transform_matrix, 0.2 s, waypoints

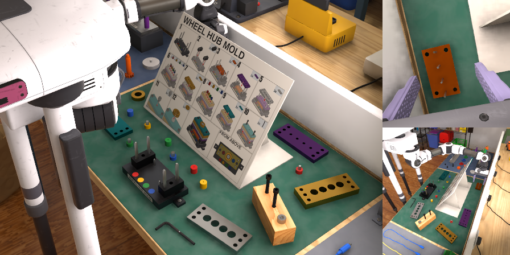R 761 208 935, 0 -28 -96, -100 -1 1, 82. Base. Camera -156 -867 1861, 47 61 -64, 79 -61 0
matrix: 0.007 -1.000 -0.003 0.761 -0.960 -0.006 -0.279 0.208 0.279 0.005 -0.960 0.935; gripper: 0.082
base: 0.000 0.000 0.000

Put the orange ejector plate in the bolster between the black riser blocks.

matrix: 0.007 -1.000 -0.002 0.759 -0.960 -0.007 -0.279 0.209 0.279 0.004 -0.960 0.911
